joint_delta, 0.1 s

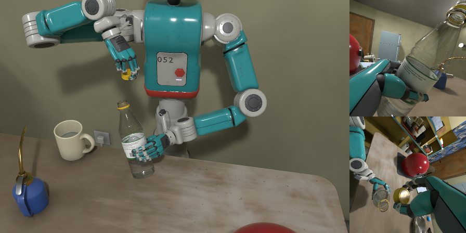R joints 105 62 -61 133 -78 82 -149, 266 -100 304, 0 0 -100, 71 70 0, 27, tips 10 11 82, 16 48 83, 4 48 83, -6 28 40, -14 26 36. L joints 39 28 -85 101 101 35 -1, 316 -84 101, 21 -95 -23, -89 -9 -44, 54, tips 12 3 83, 14 -62 84, 2 -61 83, -8 -60 81, -19 -60 72. Torso joints 355. Camera 946 29 739, -77 -2 -64, -4 100 3

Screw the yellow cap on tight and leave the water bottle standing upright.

R511374452485458464534485t500507499i500497499m500497499r500500500l500500500 L470603495574443516630485t499465498i500516500m501512498r500505500l501502501
